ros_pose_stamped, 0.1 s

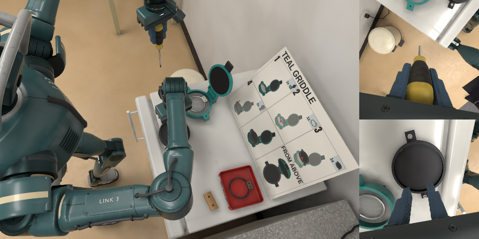R 428 19 935, 0 0 -100, -96 -29 0, 26. L 425 243 1112, 0 -1 -100, -91 -40 0, 29. Base. Camera 328 -354 1743, 14 41 -90, 97 -23 4
right_pose: {position: {x: 0.4284, y: 0.0187, z: 0.9353}, orientation: {x: -0.804, y: 0.595, z: -0.002, w: 0.000}}
right_gripper: {position: 0.0257}
left_pose: {position: {x: 0.4248, y: 0.2426, z: 1.1124}, orientation: {x: 0.838, y: -0.546, z: 0.003, w: 0.005}}
left_gripper: {position: 0.0288}
base: {forward: 0.0000, left: 0.0000, turn_left: 0.000}

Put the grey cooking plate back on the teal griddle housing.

right_pose: {position: {x: 0.3907, y: -0.0067, z: 0.9253}, orientation: {x: -0.803, y: 0.596, z: 0.003, w: -0.004}}
right_gripper: {position: 0.0253}
left_pose: {position: {x: 0.4247, y: 0.2426, z: 1.1126}, orientation: {x: 0.838, y: -0.546, z: 0.003, w: 0.004}}
left_gripper: {position: 0.0004}
base: {forward: -0.0001, left: -0.0002, turn_left: 0.000}
